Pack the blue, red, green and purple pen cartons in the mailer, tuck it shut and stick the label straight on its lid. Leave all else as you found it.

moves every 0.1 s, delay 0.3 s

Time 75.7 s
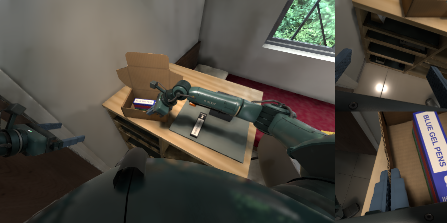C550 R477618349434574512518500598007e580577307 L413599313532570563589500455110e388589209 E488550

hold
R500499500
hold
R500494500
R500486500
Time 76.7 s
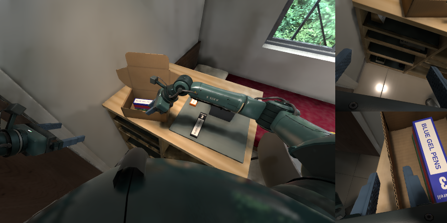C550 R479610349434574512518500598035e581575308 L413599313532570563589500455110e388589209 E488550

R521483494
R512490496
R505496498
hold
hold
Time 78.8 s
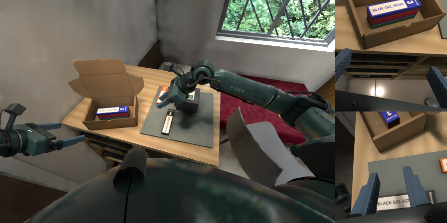C550 R492596345434574512518500598035e595567305 L413599313532570563589500455110e388589209 E488550

R486492516503497492500 L494489520498509507460
R482490521503497489500 L493486525497511508460
R478487526504496486500 L491482530496513510460
R476485529505495485500 L491482532496515511460
R474484530506494485500 L490481533496515512461e495484554
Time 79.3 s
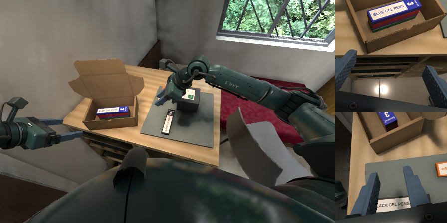C550 R489594348439578512515497599035e589565310 L412596318533573560586504449092e384586216 E488550

R475484530506494484500 L490482533497515512500e501486552
R475484530506495484500 L490484533497515511500e504484550
R476484530505495485500 L490486533497515511500e506482549
R480486526504496488500 L490488533497515512500
R484488521504497490500 L490490534497515512500
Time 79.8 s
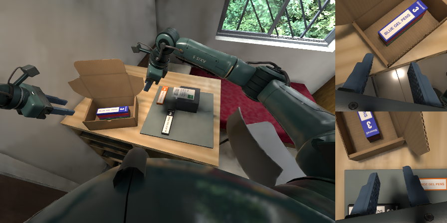C550 R476587363461591514504486599035e564553322 L408587334530583546567516428047e379577243 E488550

R489492514503498493500 L490492533496515512500
R493495509502499496500 L490494533496515512500
L490496534497514511500
R500499502501500500500 L490497533497514511500
L491498530497513511500
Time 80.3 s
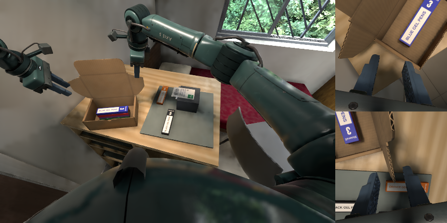C550 R467580375479596518493480598035e539540323 L403582350524591534543521412035e384565267 E488550

L492498525498511509500
L494499517499507506500
L496499511499505504500
hold
hold
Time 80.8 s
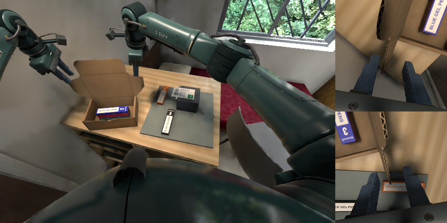C550 R466579376481596519492479598035e537539323 L398579368511597522513521403035e394551284 E488550

hold
hold
R498510498 L502510498
R496519496 L503519495
R496521493 L503522491
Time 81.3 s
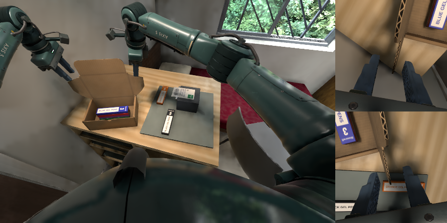C550 R466579376481596519492479598035e537539323 L397579371509597521508520402035e397548287 E488550

R497517490 L503517490
R499514488 L503513489
R500512489 L502511489
R500507493 L501507493
L501503497500500500500
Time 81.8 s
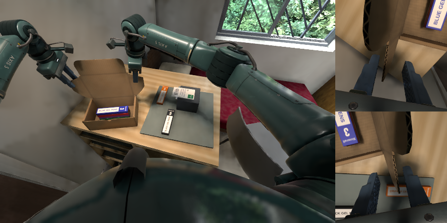C550 R465587374481596519492479597035e538543323 L399587368509597521508520402035e394555284 E488550

hold
L500500500
R500500500500500500492 L500500500500500500492
hold
R500500500500500500492 L500500500500500500492
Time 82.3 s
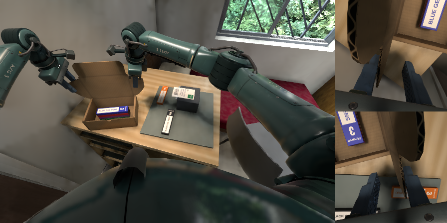C550 R464590371481596519492479597035e540545323 L399590365509597521508521403035e392558280 E488550

R500500500500500500492 L500500500500500500492
R500500500500500500492 L500500500500500500492
R500500500500500500492 L500500500500500500492
R500500500500500500494 L500500500500500500494
R500500500500500500495
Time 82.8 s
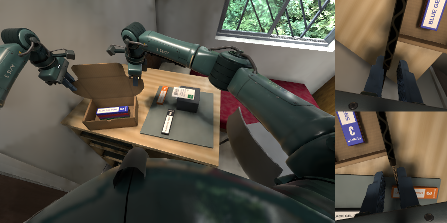C550 R464590371481596519492479597019e540545323 L399590365509597522508521403019e392558280 E488550

R500500500500500499497 L500500500500500500497
hold
L500500500
R500500500500500500500
R500500500500500500497 L500500500500500500497
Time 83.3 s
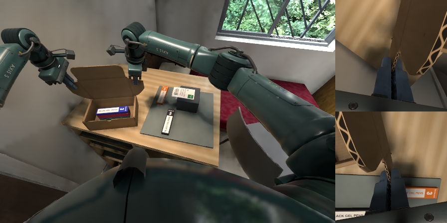C550 R464590371481596519492479598002e540545323 L399590365509597521508521403003e392558280 E488550

R500500499500503501500 L500500499500497499500e502504500
R500500498500507502500 L500500498500493498500
R500501497500512503500 L501501497500488497500
R500501496500516503500 L501501496500484497500
R499501495500519504500 L502501495501481496500
R499501495500520504500 L502501495501480496500
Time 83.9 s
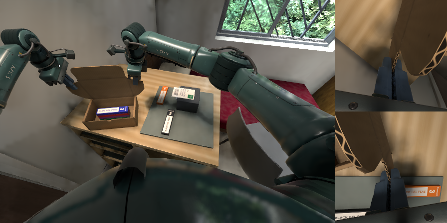C550 R464590370481596520499480598002e540546323 L399590364509597522515521403002e392559280 E488550

R498501495500519504500 L502501496500481496500
R498501495500519504500 L503501496500480496500
R498501495500520504500 L503501496500480496500
R497502495500520504500 L503501496500480496500
R497502496500520504500 L503501496500480496500
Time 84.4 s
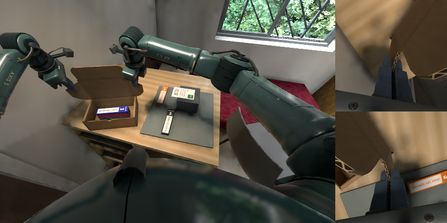C550 R464591368482595526533481592002e542547323 L400591362507596526547519414002e391563277 E488550

R496501496500520504500 L504501496500480496500e503509497
R496501496500520504500 L504500497500480496500
R496501496500520504500 L505500497500480496500
R496501496500519504500 L505501497500480496500
R496501496500519504500 L505501498500480496500
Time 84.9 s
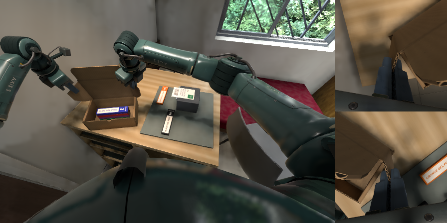C550 R463591365485594532565485574002e541549323 L402591360505596529576515437002e390567275 E488550

R495501497500519504500 L505500498500481496500
R495501498500520505500 L505500498500481496500
R495501498500520505500 L505500498501481496500
R495501498501520504500e489506496 L505500499501480496500e499502498
R495501498501519504500 L506501499502480495500e499502498
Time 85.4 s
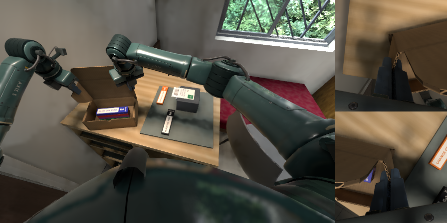C550 R460592363490593535588492547002e537550321 L404592358502595530594509468002e392570274 E488550

R495502497503519505500 L505501498503481495500
R496504494507517505500 L506503494507483496500
R497507491511514505500 L505506491512486497500
R499510488515508504500 L503509489516492499500
R501512487518503503500e510510500 L502511488518497501500
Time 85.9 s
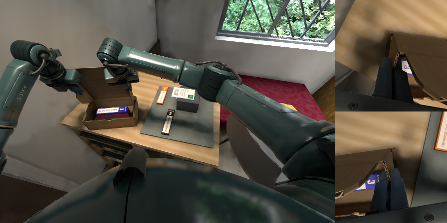C550 R458592362496591540599499513002e532552320 L407592357498594534600501503002e392572273 E488550

R501513487519500502500e509499503 L501512487519500501500
R502514488519500501500e503493503 L501513487519500501500
R502516489519500501500e497490502 L501514489519500502500
R502516490519501501500e491489500 L501515490519500502500
R502517492519501501500e485490498 L501515491519501502500
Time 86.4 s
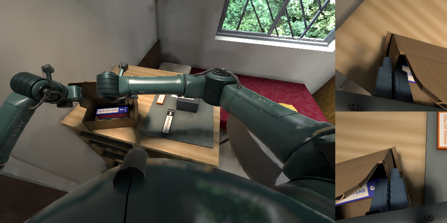C550 R457597356495574567600503504002e535556320 L408597351494579562599497513002e388583254 E488550

R502517493518501501500e481493496 L504513494518501501500e518524463
R502513496513501501500e484496495 L509504501515503500500e549543477
R501509499507501501500e489499496 L507499503509502500500e578552492
R500507499505500500500e491501496 L500506497505500500500e591546496
R499506499504500499500e491501496 L497512492504500500500e565526492
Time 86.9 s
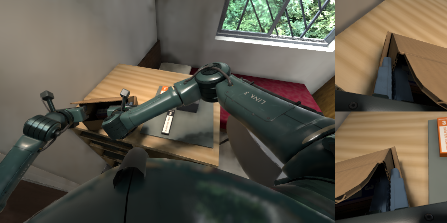C550 R458605351493546589600504506002e531551320 L409605347492552585599496511002e390592232 E488550

R499506499504501499500e491502496 L498511494504500500500e529510491
R501506500504501500500e492502496 L500506498504500500500e508503492
R502507500505502500500e489501495 L501505499505501500500
R502507500506502500500e487499494 L501505498506501500500
R502506500505502500500e489498495 L501505498505500500500
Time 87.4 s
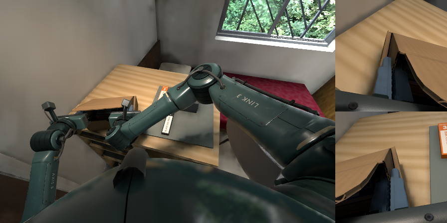C550 R458607350492536593600505507002e526551318 L408608346492542590599496511002e422610226 E488550

R501504501e491499496
R501501502499502500500e497497499 L501499500498501499500
R501498503495501499500e503492503 L500496501495501499500
R501495503491501499500 L500493502491501498500
R501492504489502499500 L500490503489500498500
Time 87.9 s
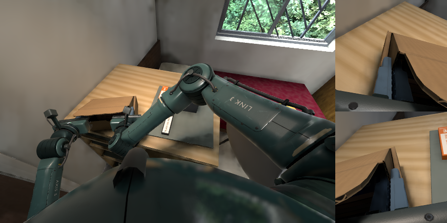C550 R458610349492528596600505507002e520550316 L408610345491535593599496511002e424611221 E488550

R501490506486502498500 L500488504487500498500e484495526
R501489506484501498500 L500487505485500498500e480492530
R501490506486501498500 L500488504488500498500
R501493504490501499500 L500492503492500498500
R501497503494501499500 L500496501496500499500
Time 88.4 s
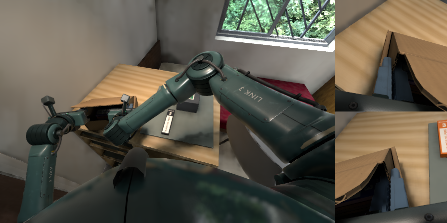C550 R458605351493545589600504506002e524544319 L408605346492553585599496511002e420609230 E488550

L499498500
hold
hold
R501501501499501500540 L500499500501500500533
R501501501499501500540
R500500500499501500540
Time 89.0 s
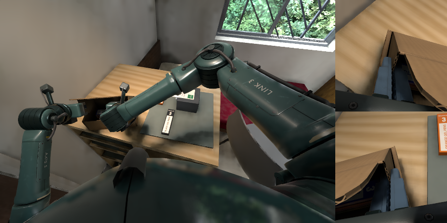C550 R458602352493555583600504506002e528540320 L409603347493562578599497512002e415607240 E488550

R499499500500501500533 L500500500
hold
hold
hold
hold
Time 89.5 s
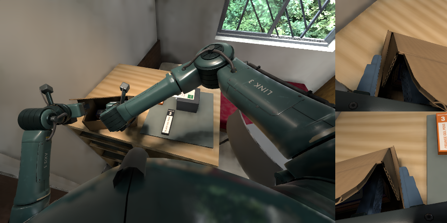C550 R458603352494556583600504505029e528540320 L409602347493562578599497512034e415607239 E488550

hold
L500500499
R500497496 L500497496
R501492488 L501491489
R507487482 L497487483
R519486481 L487486480
R526489486497499502500 L474487485499501499500
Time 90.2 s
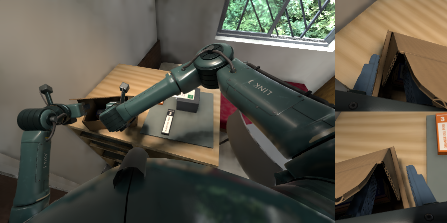C550 R458602351494556583600504504044e528540320 L408602347493562578599497512035e415607239 E488550

R524493493492498507500 L462489497497501497500
R517496498488497511500 L462491512493502494500
R508496500487496513500 L476490525489503491500
R501496500487496514500e534498504 L491489533486504489500e486474555
R500497500486496514500e533500502 L500490536485504488500
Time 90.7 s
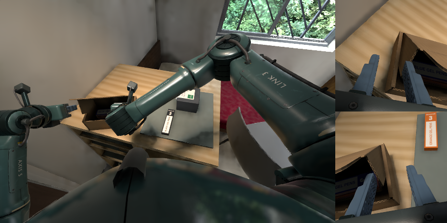C550 R467596344490559580599509506044e538536323 L399595340495563577599495511035e407604236 E488550

R500496500486496514500 L508494536485504488500
R500496499487496514500 L517499535486504489500e500468547
R499496499487495514500 L526505535486504489500e503468542
R499496499486495514500 L534511534486503489500
R499495499486496514500 L540515532487503489500
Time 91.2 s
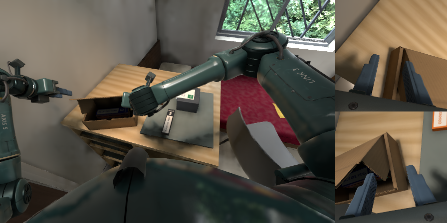C550 R469594344468571563593535507044e557536325 L394591356513579560597478507035e401590262 E488550

R499495499487496514500e525503495 L544516530488503490500
R499495499487496514500e525504494 L546516527489503491500
R499495499487496514500e522504494 L548515523490503492500
R499496499486495514500e519505494 L549514517492502493500
R498496499486495513500 L546511510494501495500
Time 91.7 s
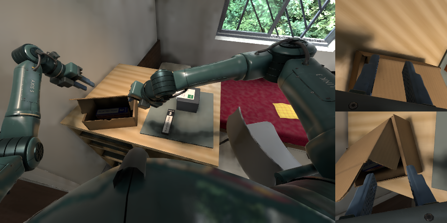C550 R468592343445573542581559503044e572539323 L412596373533587536592462508035e408574284 E488550

R497494499487496513500 L538507505495501496500
R497495499487496514500 L528505503497501497500
R498495500486496514500 L517504502
R497495500486496514500 L508502501499500499500
R496495500487496514500 L502500500
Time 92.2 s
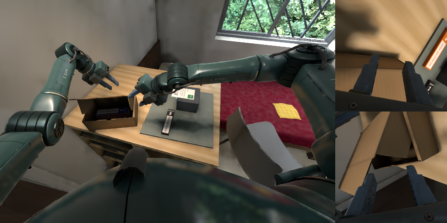C550 R467589342425564520564577492044e581541320 L436602381544587522588453511035e422564294 E488550

R496496499487495514500 L500499500500500500500
R496496499487495514500
R496495499487495514500
R496495500487496514500
R496496501486496514500
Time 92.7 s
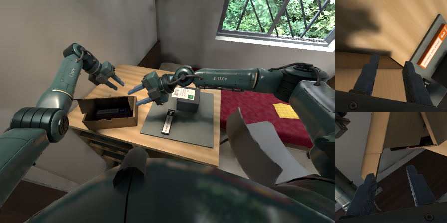C550 R466587343411545500544587476044e585554316 L441603381546587521587452511035e424563295 E488550

R495496500486496515500
R496496501487496514500
R496496501487496514500
R497496501487495514500
R497496501489496512500
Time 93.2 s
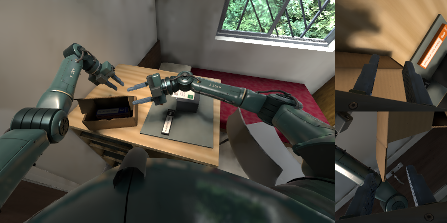C550 R464585343403518485523587457044e580572310 L441603381545587521587452511035e424564295 E488550

R498496501491497509500
R498498500493498507500
R499499501496499504500
R499500501498499502500
hold
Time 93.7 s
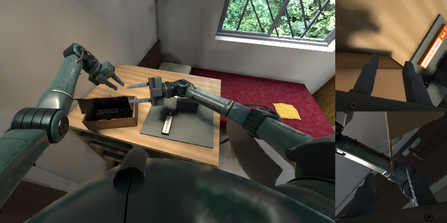C550 R462583343403492477508580440044e572582307 L441603381545587521587452511035e424564295 E488550

hold
hold
R497501496502501500507 L500503500500500500540
R493503493505501501500 L500506499500500500540
R489503492505501501500 L500508499500501500540
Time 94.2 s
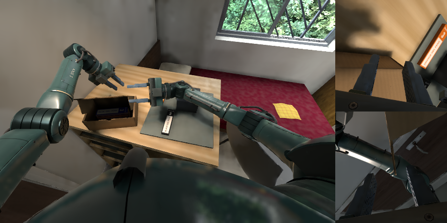C550 R462583344404487476505578438044e570583306 L441603381545587521587452511035e424564295 E488550

R486500493 L500507499500501500540
R485499494501500500500 L501506499500500500540
R485498495 L501507499500500500540
R485498496 L500507499500500500536
R487499497 L500507498
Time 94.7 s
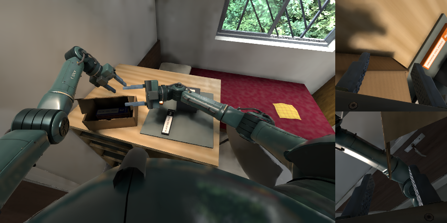C550 R458583341404487476504581442051e568585305 L441606381546587520587452511066e424564295 E488550

R492499498 L500507498
L500507497
L500505496
L500504495
L500502495
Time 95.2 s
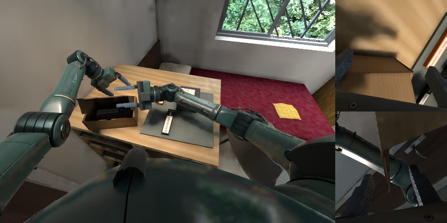C550 R451583339404488476504582442051e563585306 L441609380546587520587452511110e424567294 E488550

L500501495
L500501496
hold
hold
hold
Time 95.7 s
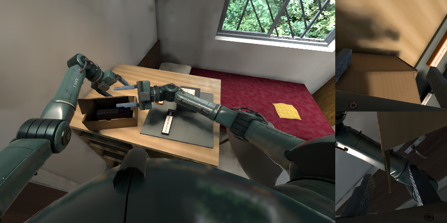C550 R451582339404488476504582442051e563585306 L441611378546587521587452511110e423571292 E488550

R500500500500500500460
R500500500500500500460
R500500500500500500460
R500500500500500500460
R500500500500500500467
hold
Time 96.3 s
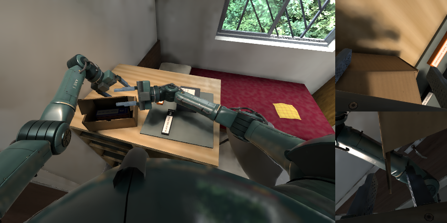C550 R451583339404488476504582442037e563585306 L441611377545587520587452511110e423571291 E488550

hold
hold
hold
hold
R500501499502500501500
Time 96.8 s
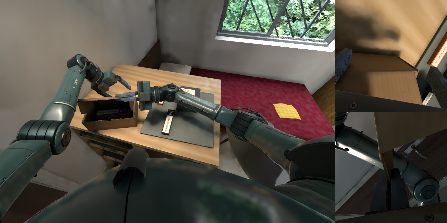C550 R451583339404488476504581442003e564585306 L441611377546587520587452511110e423571291 E488550

R500502498506500501500
R500505497510500501500
R501507496514500502500
R501509495517500502500
R500510495519500502500
